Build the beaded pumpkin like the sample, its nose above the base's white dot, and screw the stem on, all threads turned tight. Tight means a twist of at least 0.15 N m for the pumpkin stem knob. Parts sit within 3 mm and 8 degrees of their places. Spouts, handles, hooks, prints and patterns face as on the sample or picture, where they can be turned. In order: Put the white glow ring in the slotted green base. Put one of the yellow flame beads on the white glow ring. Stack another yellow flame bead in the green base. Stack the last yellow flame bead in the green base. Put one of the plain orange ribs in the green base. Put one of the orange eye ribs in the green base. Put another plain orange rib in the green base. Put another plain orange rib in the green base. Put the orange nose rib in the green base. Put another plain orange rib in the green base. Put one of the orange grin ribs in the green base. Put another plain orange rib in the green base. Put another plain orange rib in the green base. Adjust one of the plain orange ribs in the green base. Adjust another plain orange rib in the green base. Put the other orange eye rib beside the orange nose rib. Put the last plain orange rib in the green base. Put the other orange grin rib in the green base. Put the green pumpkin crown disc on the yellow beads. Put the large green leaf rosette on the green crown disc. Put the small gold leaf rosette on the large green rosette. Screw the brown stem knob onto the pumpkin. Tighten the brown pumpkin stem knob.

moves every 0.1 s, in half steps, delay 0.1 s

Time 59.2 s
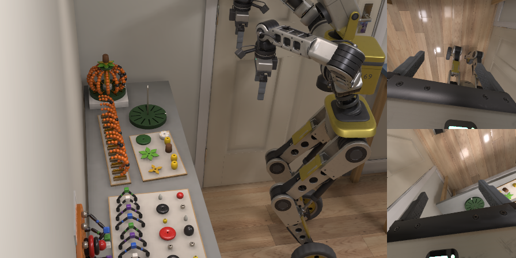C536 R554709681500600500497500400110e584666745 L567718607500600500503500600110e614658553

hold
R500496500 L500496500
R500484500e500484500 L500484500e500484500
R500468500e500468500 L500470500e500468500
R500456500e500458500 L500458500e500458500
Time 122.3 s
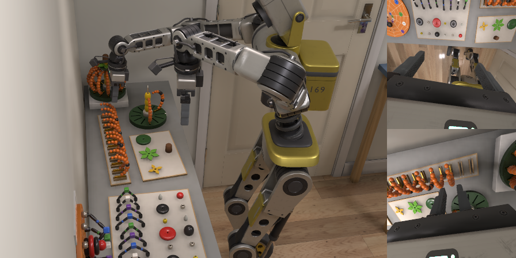C536 R437756639488599490474507596023e509699674 L503689528500600500498500600110e553629477

hold
R500502500
R500516500
R501530498
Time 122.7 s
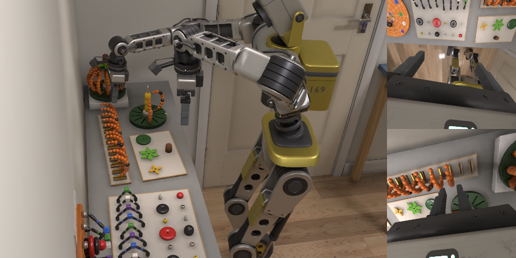C536 R437757640488599490474506596023e509699674 L503689528500600500498500600110e553629477

R502548496
R502558496
R501552498
R500536500
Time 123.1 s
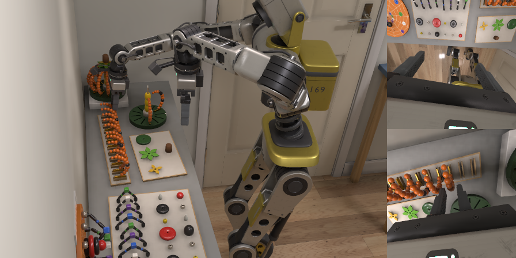C536 R437766639488599491474506596023e509703672 L503689528500600500498500600110e553629477

R500520500
hold
hold
R500500500500500500477
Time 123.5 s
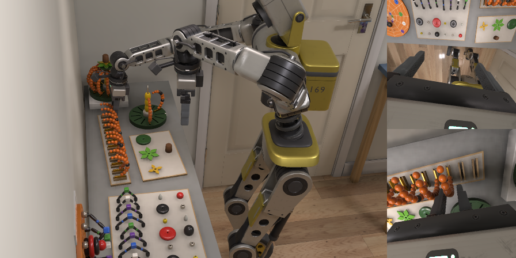C536 R437771639488599490474506596023e510705671 L503689528500600500498500600110e553629477

hold
hold
hold
hold
hold
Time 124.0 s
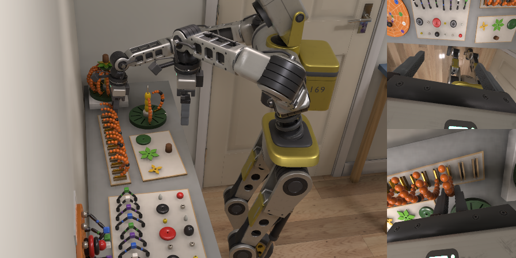C536 R437771639488599490474506596014e510705671 L503689528500600500498500600110e553629477

R499486502
R500472504
R503456508500494500500
R508452517500482500500
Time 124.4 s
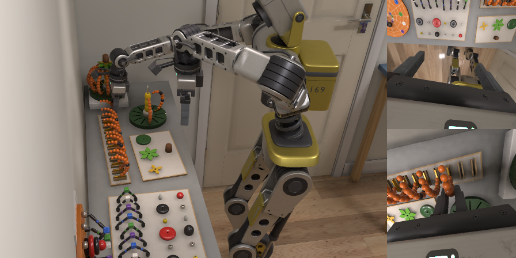C536 R437767640488599490473506596014e510703672 L503689528500600500498500600110e553629477

R515460534502460501500
R522474552502442501500
R530488564502430501500
R534498569502422501500
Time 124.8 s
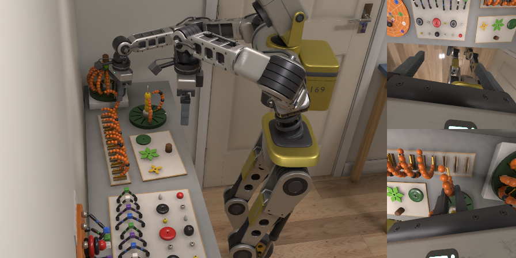C536 R441760648491599488443505582014e512700679 L503689528500600500498500600110e553629477

R539506569504420502500
R540510567503420503500
R545512565501420503500
R552514559501420503500
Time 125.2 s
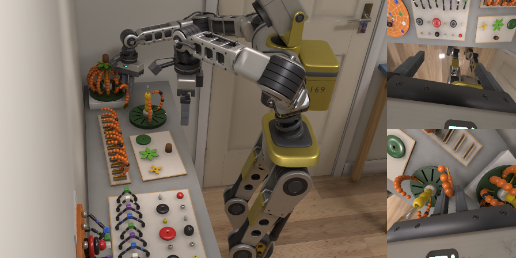C536 R449761663497599486407502536014e519698689 L503689528500600500498500600110e553629477

R558516551501426503500
R558516540501436503500
R547514526500458500500
R534510513500480500500
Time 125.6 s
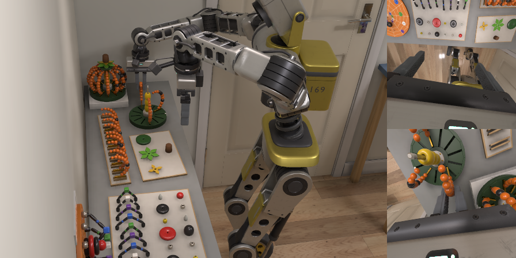C536 R461764674502599487401500486014e528697698 L503689528500600500498500600110e553629477

R518506504
hold
hold
hold
R497506501
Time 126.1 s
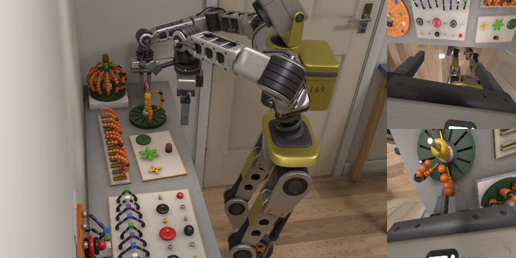C536 R464765675502599487402500481014e531697701 L503689528500600500498500600110e553629477

R497512501
R498518499
R500520500
R500520500499502502500
